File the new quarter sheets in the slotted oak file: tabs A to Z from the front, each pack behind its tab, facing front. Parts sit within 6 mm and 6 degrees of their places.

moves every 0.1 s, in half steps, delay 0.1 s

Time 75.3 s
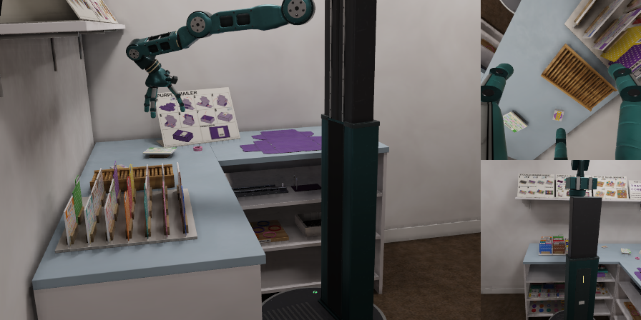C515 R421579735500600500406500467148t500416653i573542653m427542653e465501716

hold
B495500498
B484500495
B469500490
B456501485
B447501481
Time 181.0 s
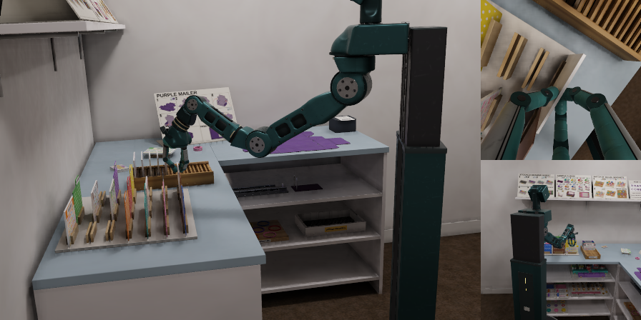C515 R440624690497598517599500516001t500487653i506503651m494504650e514596658

R502496501t500528482i471483473m527484476
R502480501
R500460500
R500438500
R501420498
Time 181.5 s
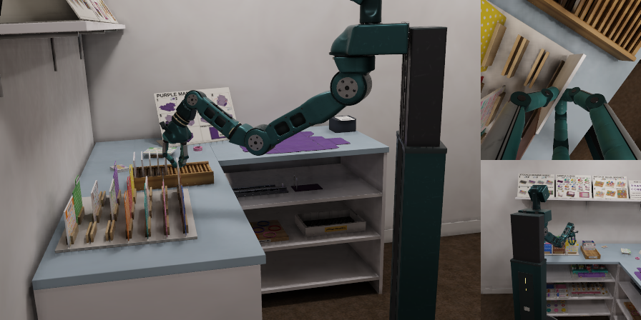C515 R440619690497598518599500516000t500488652i505503651m494503650e513594659

R500406500
R499402502
R499404506498498499500
R499412515499492497500
R499438536501482498500
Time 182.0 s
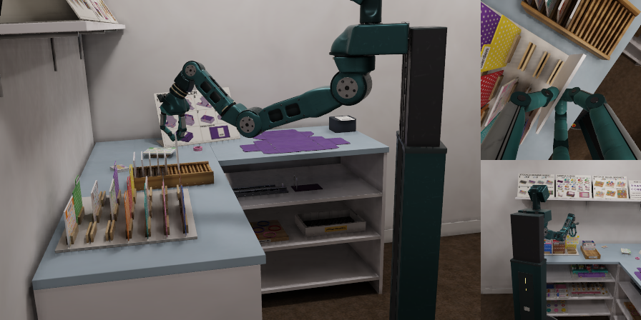C515 R440594691497599517598500518000t500488652i505503651m494503650e506580662

R499466554500474500500
R499492554500474500500
R500504543499478502500
R499506522499488502500
hold
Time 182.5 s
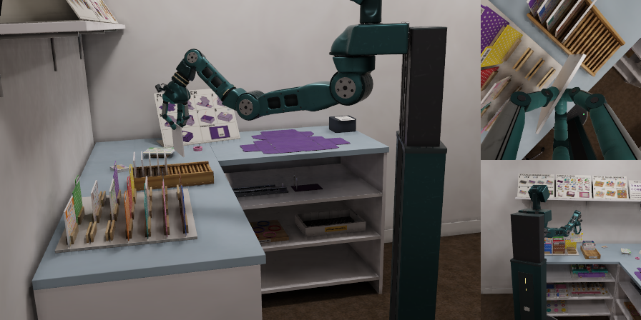C515 R440588703494599516593499537000t500488652i505503651m494503650e507567671

hold
hold
B501500499
B509500492
B524500478
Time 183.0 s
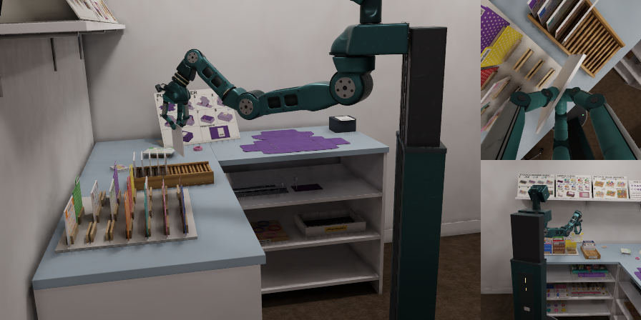C515 R440588703494598516593500537000t500488652i505503651m494503650e507567672

R495504502 B539499462
R490510506 B549498452
B552497450
B547498454
B537498464
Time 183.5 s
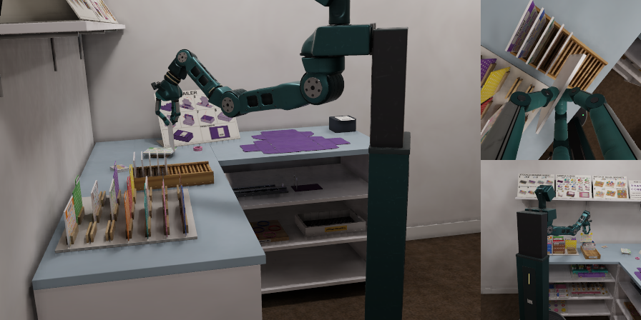C515 R429589732497599517597499524000t500488652i505503651m494503650e494567688

B522499479
hold
R504494493
hold
hold
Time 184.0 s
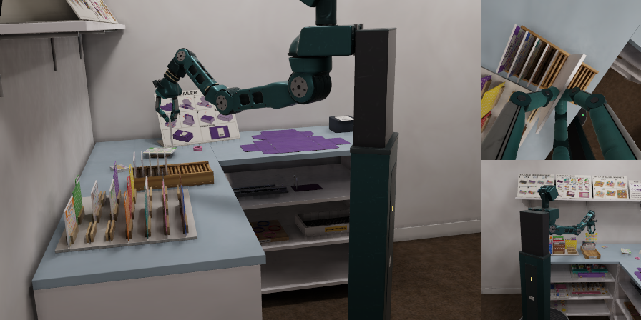C515 R429588741497599517598500518000t500488652i505503651m494503650e488567698

hold
hold
hold
hold
hold
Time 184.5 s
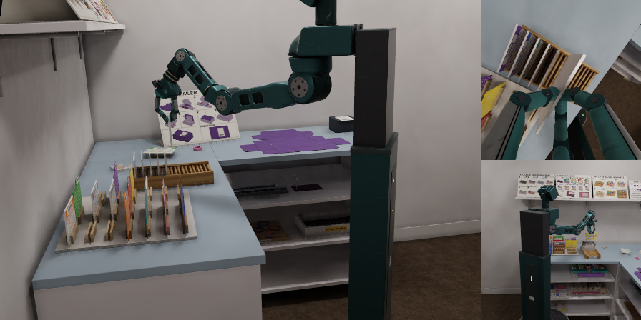C515 R428588741497599517598500519000t500488652i505503651m494503650e488567697

hold
R504530502501500503500
R505560503500500504500
R505580503
R502582501
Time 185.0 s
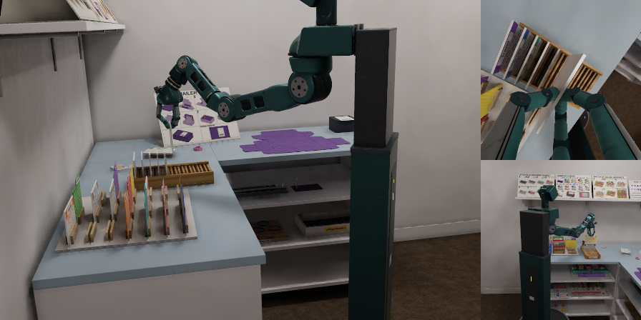C515 R429597741495598517598502519000t500488652i505503651m494503650e490573697

R501580498
R500570500i471483474
R500552500
R502536501
R502530501
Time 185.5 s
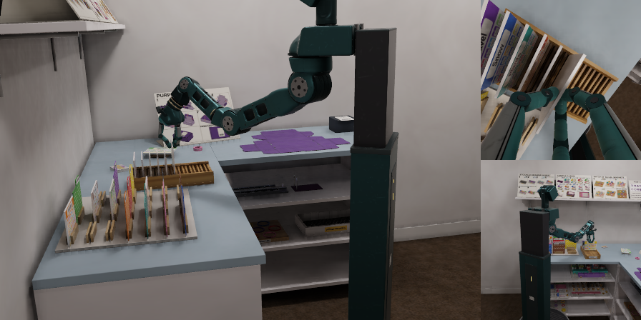C515 R429615741495598517598501519000t500488652i505503651m494503650e493585694

R500530500
R500528500
R501526498
R501516498
hold
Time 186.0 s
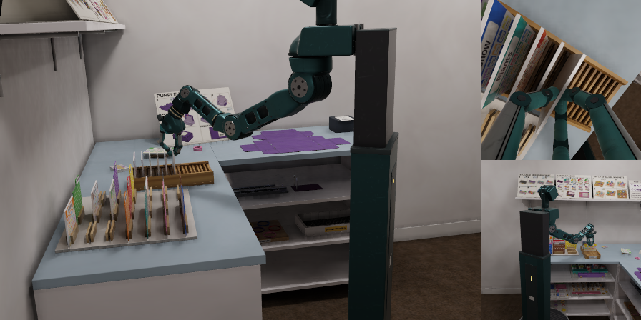C515 R429623741495598517598501519000t500488652i505503651m494503650e495589693

hold
R500500500t500521488i477487482m521488484
R500504500t500508497i491495495m508496496
Rt500499500i501500500m499500500
R500504500t500499500
Rt500499499i501501499m499501499
R500496500t500499499i501501499m498501499
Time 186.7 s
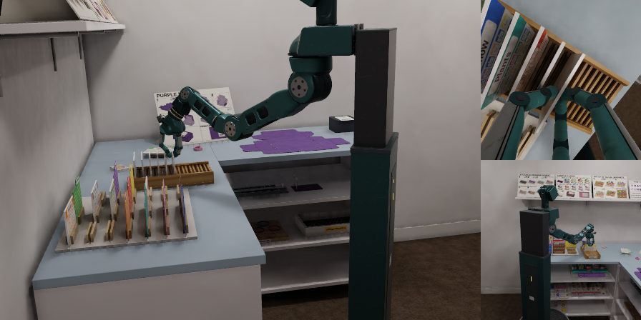C515 R429624741495598517598502519004t500485653i507504652m493504650e495589693

R500472500t500495499i506503500m495503500
R497444496t500489499i513508501m489506502
R488428485i513508501m488507502
R475428466499500497500t500495500m491505502
R457450444m495503501
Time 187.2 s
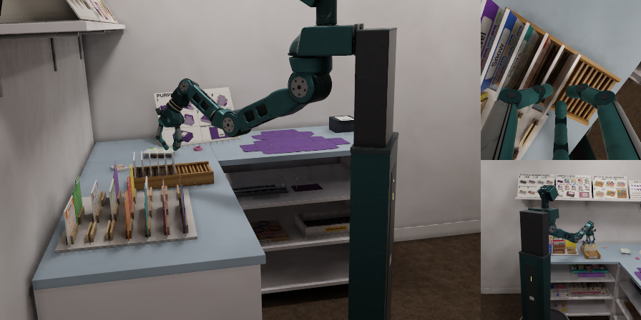C515 R428614740495598517598502519026t500475652i517510652m484509651e493585693

R447476425497502496500
R445490416498502495500
R445492412
R448496409
R453496409499502497500
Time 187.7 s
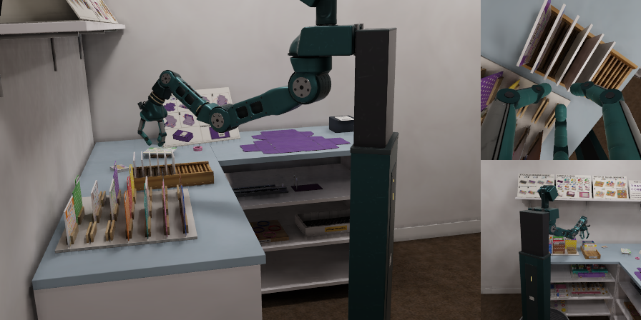C515 R415606720499599516598498518033t500474652i522513652m479512652e482580683

R456498409
R458498408
R461500407
R464500406502500501500
R467502404
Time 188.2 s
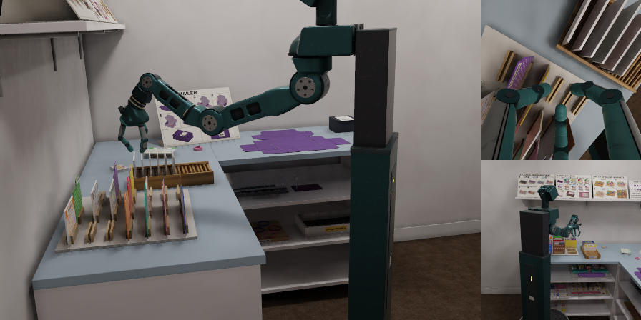C515 R403606695500599516599497517033t500475652i522513652m479512652e475579669

R470504403
R473506402502502501500
R477506402501502503500
R480508401
R483508403501500503500
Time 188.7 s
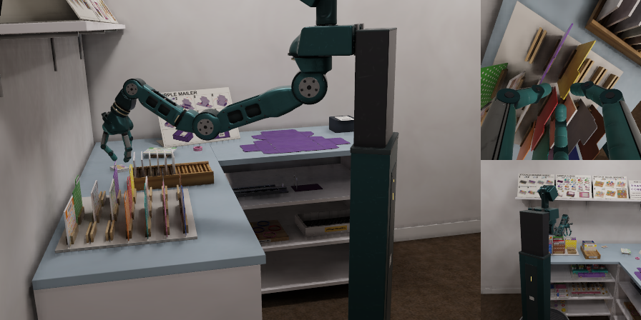C515 R395607669500599517599498516033t500475652i522513652m479512652e471579653

R489506417501500503500
R492504437
R495502466
hold
hold
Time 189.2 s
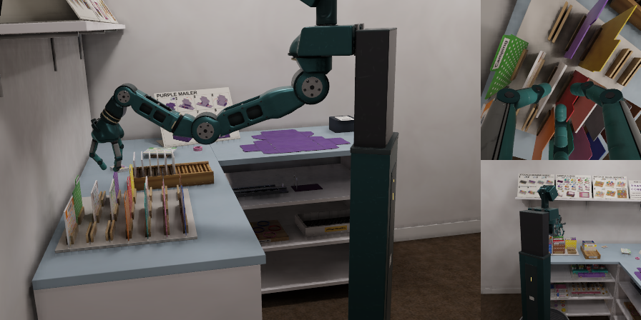C515 R392608649498598518599499516033t500475652i522513652m479512652e470579642

hold
R502532501t500502500i498499500m502499500
R504562502t500505500i496498500m504498500
R501568503
R497554501t500505500i496498500m504498500
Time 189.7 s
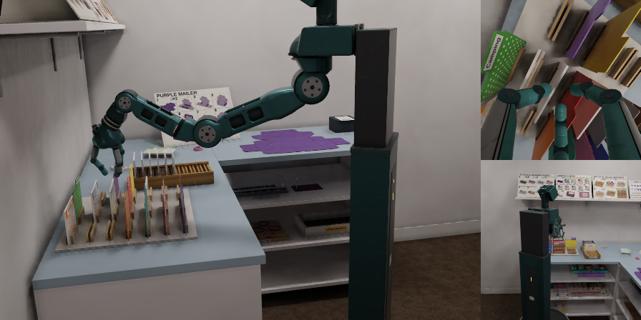C515 R392615650498598517599499516030t500477652i520512652m480511652e472583642

R497536501t500505500i496498500m504498500
R498522499t500505500i496498500m504498500
R498512499t500505500i496498500m504498500
R500506500t500505500i496498500m504498500
R500502500t500505500i496498500m504498500
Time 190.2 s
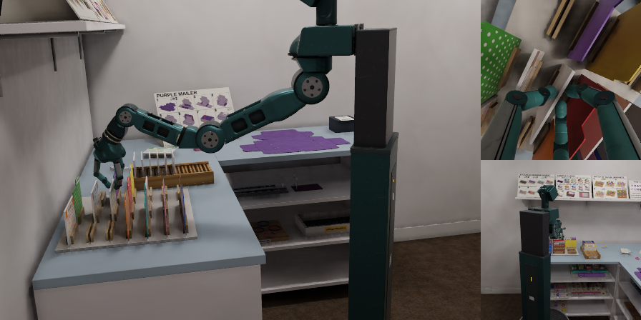C515 R392624650498598517599499516016t500484652i515509652m486508652e473586642

Rt500505500i496498500m504498500
Rt500499500i496498500m502499500
Rt500499500i495497500m499500500
hold
Ri495497500
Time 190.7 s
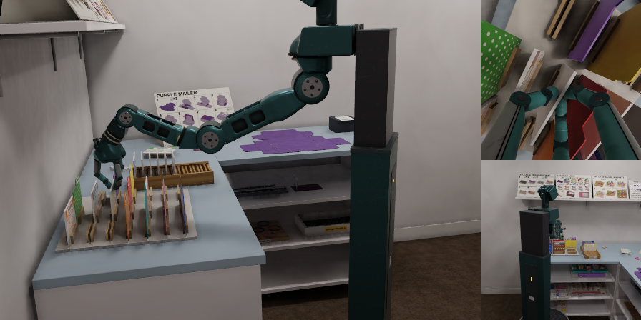C515 R392625650498598517599499516009t500486653i511506653m489507653e473587642

Ri494497499
Rt500511494i487492491m513492492
Rt500521488i476486480m525486483
R500496500t500528482i469482471m531482474
R500478500i471483473m527485477
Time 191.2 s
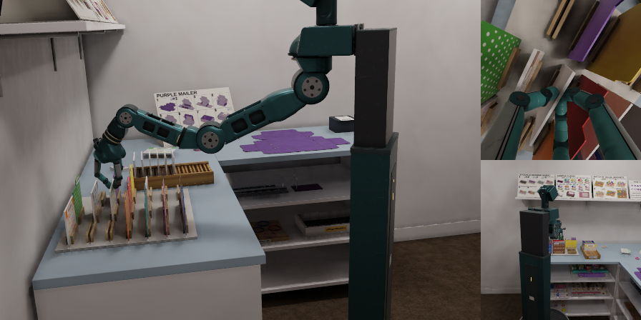C515 R392625650498598517599499516001t500487652i506503652m493504650e473587642

R500452500
R500424500
R500404500
R500392500
R502392505
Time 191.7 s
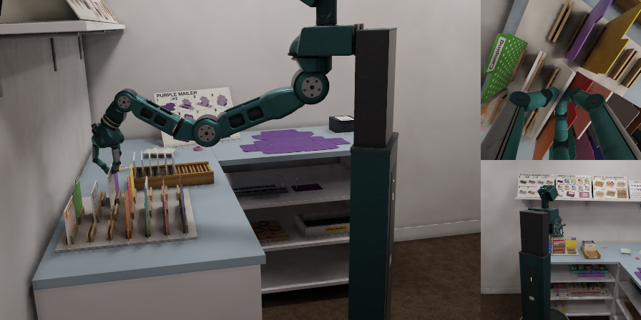C515 R391610650498598517599500516000t500488652i505503651m494503649e470580642

R504406527
R507426556499500497500
R512454585
R517478601499500497500
R522490609500500496500
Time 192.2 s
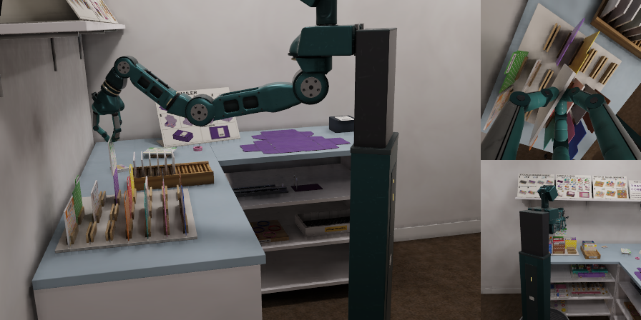C515 R393587660499598517599499516000t500488652i505503651m494503649e467565649

R524492608
R528494605499500497500
R532494603
R536496603498498499500
R539498602
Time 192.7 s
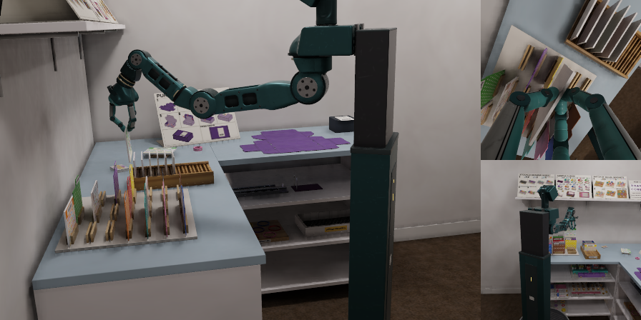C515 R400585690501599517599496516000t500488652i505503651m494503649e470563666

R543498599
R545500599
R551502597
R554504594501498503500
R557504593
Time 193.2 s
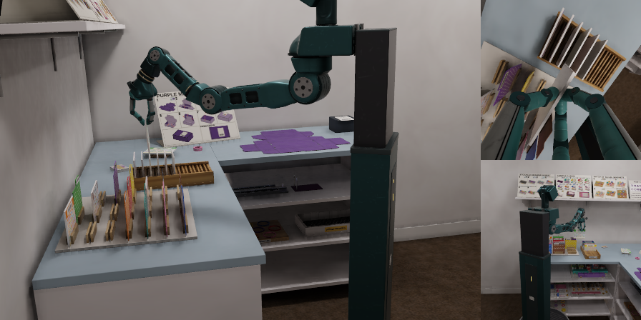C515 R412585717501599516598496517000t500488652i505503651m494503649e477563683

R560506593
R562508587501500503500
R564510584501498503500
R557508571501498503500
R546504554
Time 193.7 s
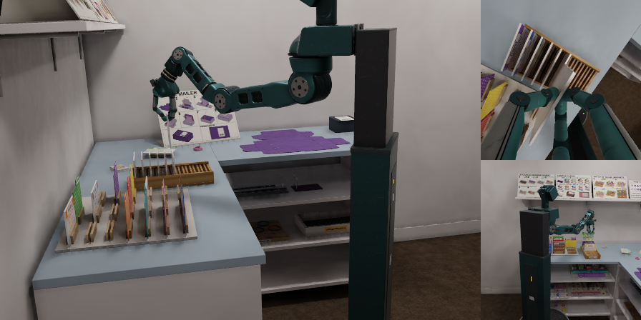C515 R428587742498599517598499519000t500488652i505503651m494503649e488566698

R525502529
hold
hold
hold
hold
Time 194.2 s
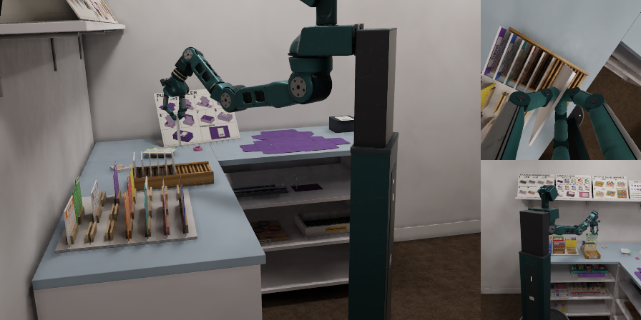C515 R435588749497599517598499519000t500488652i505503651m494503649e492566702

hold
R502530501499500502500
R502562501496500503500
R502582501
R501584503
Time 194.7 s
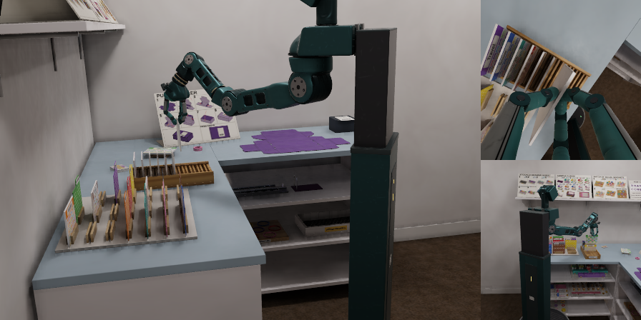C515 R435595749497599516598500519000t500488652i505503651m494503649e493570702

R500582500
R501574498
R501554498
R501536498
R500528500
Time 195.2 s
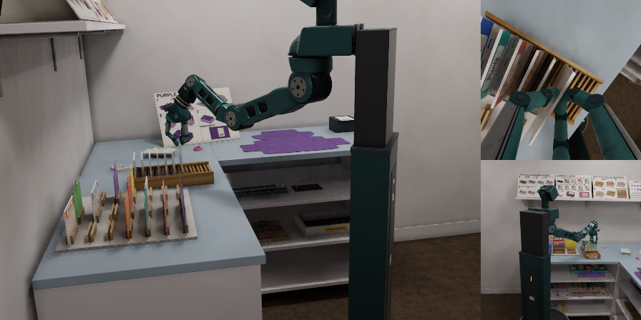C515 R435615749497599515598500519000t500488652i505503651m494503649e496582699

R500530500
R500528500
R500526500
R501516498
hold
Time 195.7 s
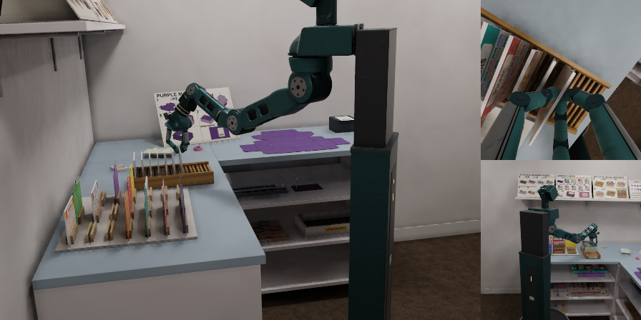C515 R435623749496599515598501519000t500488652i505503651m494503649e497586698

hold
hold
R500502500t500521488i477487481m520488484
R499504502t500507497i491495495m507496496
R500504500t500499500i501500500m499500500
R500502500t500499500
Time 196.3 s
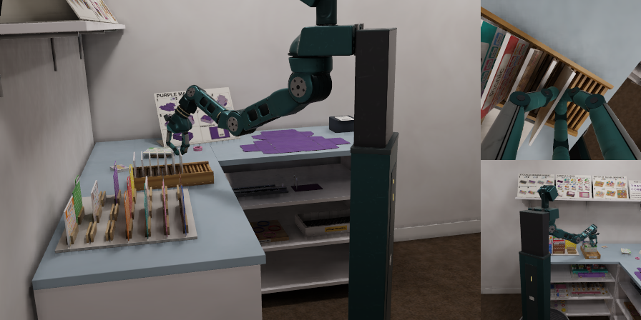C515 R435624749496599515598501519001t500487652i505503652m494503649e498586698

Rt500499499i501501499m499501499
R500496500t500499499i501501499m498501499
R500470500t500495499i506503499m495503500
R497442496t500488499i515508500m488507502
R482426483t500489500i514508501m489507503
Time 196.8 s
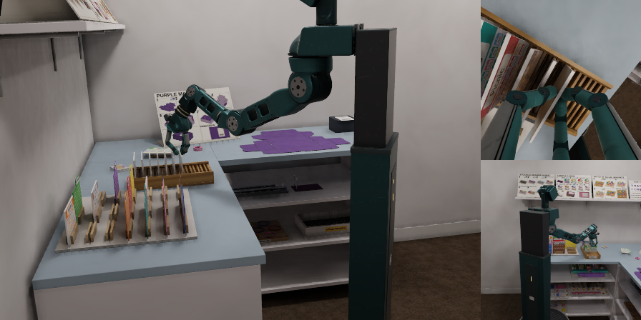C515 R435622749496599515598501519008t500483652i508505651m491505649e497585698

R464428465498502499500t500495501m491505503
R445452446498504499500i504502501
R431480430498504499500
R427492421t500501500m498501500
R428494419500502500500
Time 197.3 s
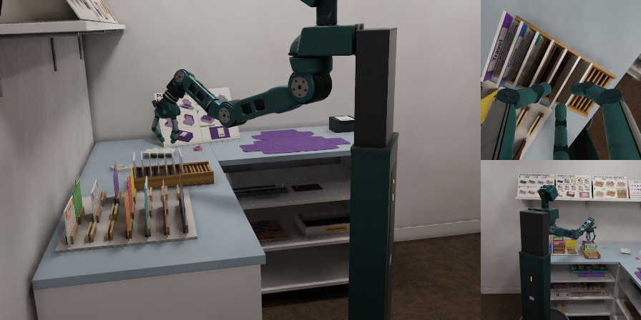C515 R424607738497599514599501517033t500474653i522513652m479512652e489577694

R433492417500504500500
R437494414502504501500
R439496414501502503500
R441498410501502503500
R444498409500502504500
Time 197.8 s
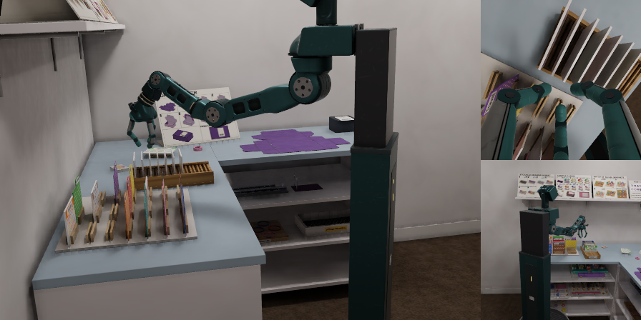C515 R405606715497599515599501514034t500475653i522513652m478513652e478574680

R448498407500500504500
R451500404502500505500
R454502403502500505500
R458504403500500504500
R459502402500498504500
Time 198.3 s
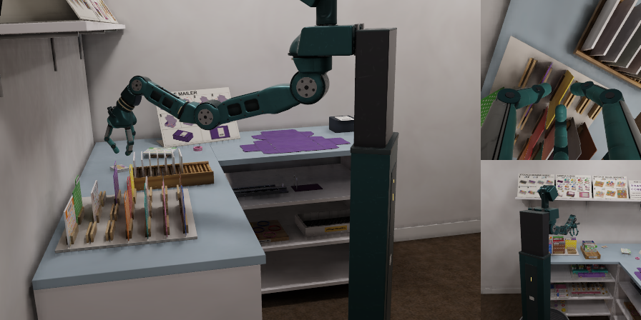C515 R391606689493599516599504513034t500475653i522513652m478513652e472573665

R465506400501498507500
R467506399501498507500
R470508398501498507500
R474506400501498507500
R480506413499498506500
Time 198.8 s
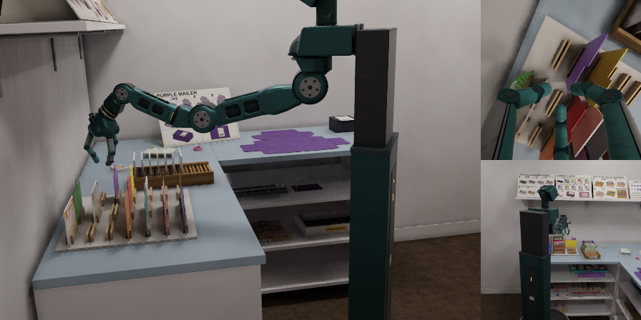C515 R381607662488598516598510515034t500475653i522513652m478513652e468572649

R487504434497498505500
R494502465498498504500
hold
R500500500
hold
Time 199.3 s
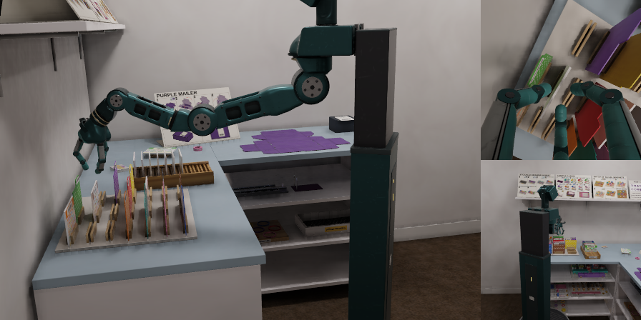C515 R378608647484598515598514516034t500475653i522513652m478513652e468572641

R500506500t500503500i498499500m502499500
R502532501t500505500i496498500m504498500
R505560503t500505500
R504566502t500505500i496498500m504498500
R497556501t500505500i496498500m504498500
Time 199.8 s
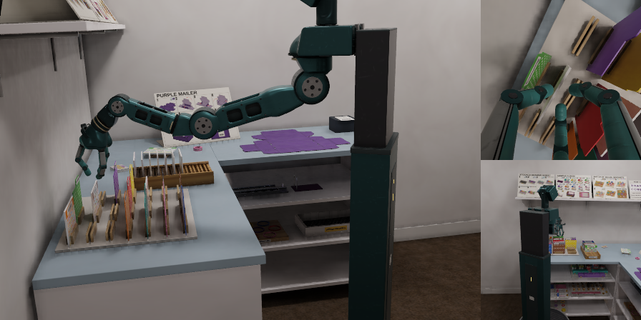C515 R379615648484598515598513516027t500479653i519511652m481511652e469576642

R496540498t500505500i496498500m504498500
R498524499t500505500i496498500m504498500
R498512499t500505500i496498500m504498500
Rt500505500i496498500m504498500
R500502500t500505500i496497500m504497500
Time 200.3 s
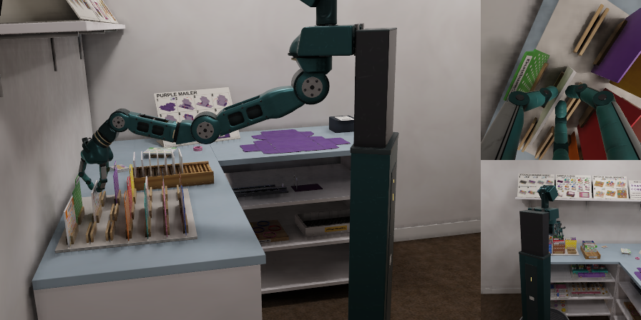C515 R378625647484598515598513516014t500486653i514508652m486508653e470579642

Rt500500499i495497500m505497500
Rt500500499i500500499m505497499
Rm506497499
Rm506497499
Ri501501500
